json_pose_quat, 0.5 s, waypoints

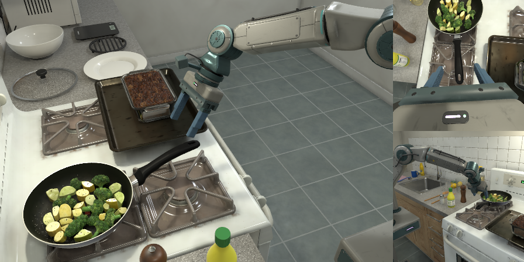R 500 486 1109, -9 54 -84, 98 17 1, 75. Camera -187 695 1645, 74 -26 -62, -35 -94 -2
{"arm": {"position": [0.500, 0.486, 1.109], "rotation": [0.216, -0.615, -0.735, -0.186], "gripper": 0.075}}

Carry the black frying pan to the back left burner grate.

{"done": true}
